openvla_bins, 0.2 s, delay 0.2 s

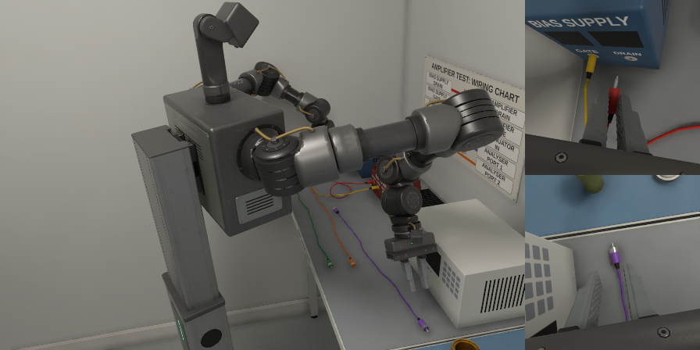R 380 268 1008, 19 98 -2, -97 19 -13, 26. L 338 -77 1715, 52 45 73, 10 81 -58, 11. Base. Camera 836, -11 -89 -45

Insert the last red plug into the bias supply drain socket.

128 128 128 128 128 128 59 134 132 130 128 128 128 0 128 128 128
